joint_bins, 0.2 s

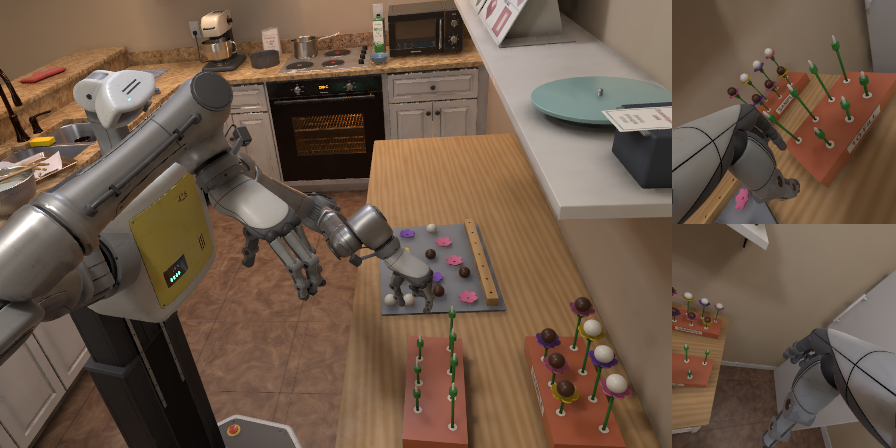R joints 111 76 -64 120 -88 103 -95, 464 -199 1348, 0 0 -100, 95 -32 0, 104, tips 9 -10 133, 25 112 135, 7 113 135, -11 113 131. L joints 24 40 -37 126 22 -85 45, 577 194 951, 3 2 -100, -98 21 -2, 30, tips 13 -18 134, 16 -81 135, 7 -47 79, -11 -43 71. Torso joints 799. Base. Camera 754 -713 1776, -31 79 -53, 95 30 -11

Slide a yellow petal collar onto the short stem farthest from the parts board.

128 128 128 128 128 128 128 255 128 128 128 128 128 128 128 128 128 128 128 128 116 140 137 134 134 136 123 67 128 127 128 128 128 128 128 128 128 128 128 128 128 128 128 128
